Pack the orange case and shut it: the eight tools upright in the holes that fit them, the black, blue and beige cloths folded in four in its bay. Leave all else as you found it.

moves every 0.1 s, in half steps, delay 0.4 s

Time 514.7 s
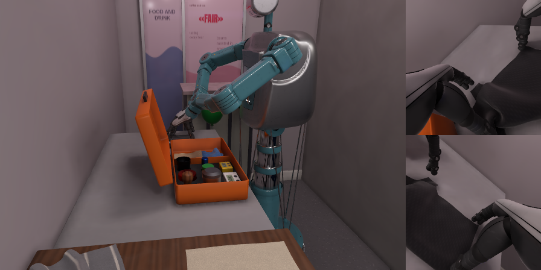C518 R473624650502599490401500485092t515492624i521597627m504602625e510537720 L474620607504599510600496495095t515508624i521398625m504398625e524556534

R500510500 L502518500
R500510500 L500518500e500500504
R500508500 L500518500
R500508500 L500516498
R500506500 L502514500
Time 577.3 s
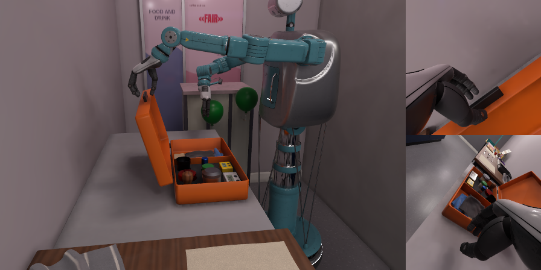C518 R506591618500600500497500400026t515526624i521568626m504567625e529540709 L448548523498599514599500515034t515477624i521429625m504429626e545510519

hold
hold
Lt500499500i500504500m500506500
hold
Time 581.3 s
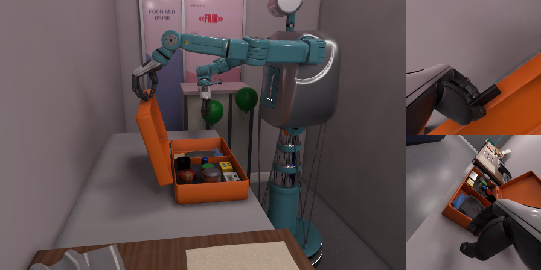C518 R506591618500600500497500400026t515526624i521568626m504567625e529540709 L449550523499599514599499514012t516472624i522444625m504445625e545511519

L524492504
L526492504
L526492504
L524494504
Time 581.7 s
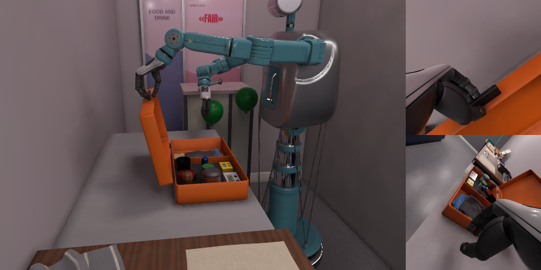C518 R506591618500600500497500400026t515526624i521568626m504567625e529540709 L452549524498599514599500515012t516472624i522445625m504445625e548510514

L518498502
L512498502t500491498i499507498m500505499
hold
L504500500
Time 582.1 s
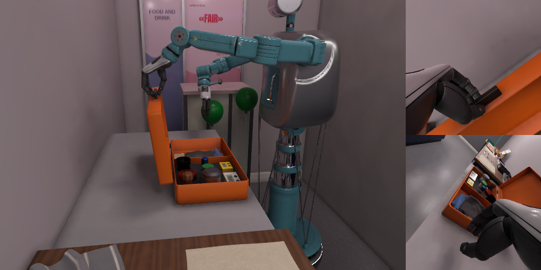C518 R506591618500600500497500400026t515526624i521568626m504567625e529541709 L457548524498599513599500515006t516468623i521447624m504447625e553510509

L502500500
hold
hold
L508500500498500502500
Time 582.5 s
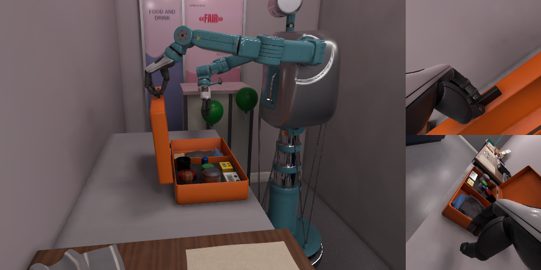C518 R506591618500600500497500400026t515526624i521568626m504567625e529541709 L460547525498599514599500514006t516468624i521447625m504447625e555510506

L516500502498500504500
L524498502498500506500
L530498504498500508500
L538498504498500512500
L546500505498500514500
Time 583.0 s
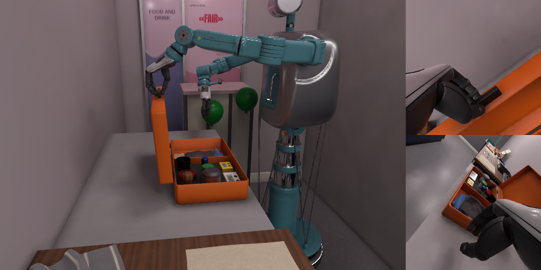C518 R505591618500600500497500400026t515526624i521568626m504567625e529541709 L461547525497599513599501514006t516468624i521448625m504448625e556510506

L550500505498500514500
L548502505498500514500
L548504505498500514500e550504471
L548506505498500514500e552502473
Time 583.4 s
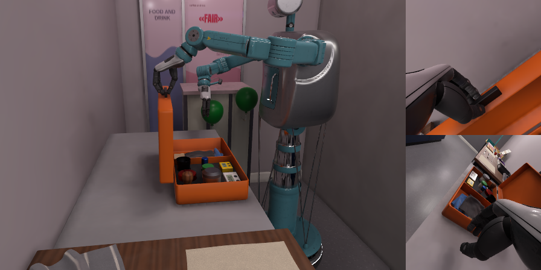C518 R505591618500600500497500400026t515526624i521568626m504567625e529541709 L467546526489599511599509514006t516468624i521448625m504447625e563510499

L548508505498500514500
L548510505498500514500
L548512505498500514500
L546512505498500514500
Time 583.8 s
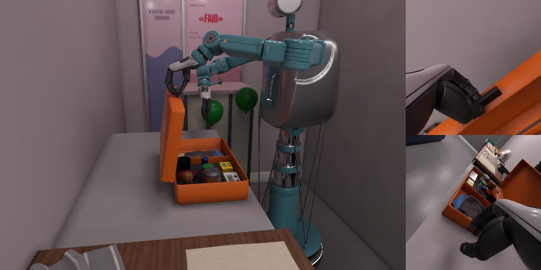C518 R506591618500600500497500400026t515526624i521568626m504567625e529541709 L477547527478597509597520514006t516468624i521448625m504448625e574512492

L544514505498500514500
L544516505496500514500
L546518505496500512500
L544520505498500512500
